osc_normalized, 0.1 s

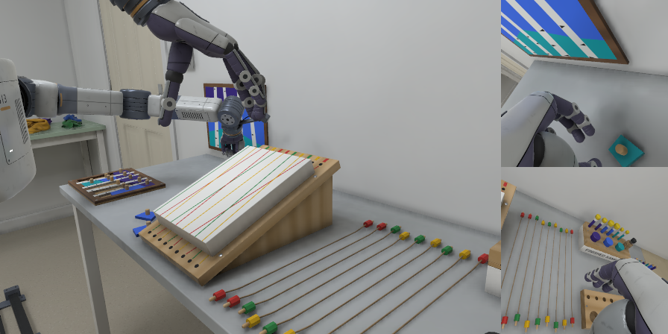R 490 -388 332, 0 0 -100, 100 0 0, 96, tips 15 -12 123, 21 106 124, 4 106 125, -13 107 122, -28 104 102. L 666 345 56, -1 0 -100, -17 -99 0, 26, tips 15 -26 125, 24 -67 125, 6 -68 125, -10 -40 66, -21 -39 59. Base. Camera 423 -898 397, 21 94 -27, 97 -24 -5

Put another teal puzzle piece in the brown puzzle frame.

[0.000, 0.000, 0.000, 0.000, 0.000, 0.000, -1.00, 0.000, 0.000, 0.000, 0.000, 0.000, 0.000, 0.000, 0.000, 0.000, 0.000, 0.000, 0.000, 0.000, 0.000, 0.000, 0.038, -0.025, -0.017, -0.005, -0.002, 0.034, 0.45, 0.000, 0.000, 0.000, 0.000, 0.000, 0.000, 0.000, 0.000, 0.000, 0.000, 0.000, 0.000, 0.000, 0.000, 0.000, 0.000, 0.000, 0.000]
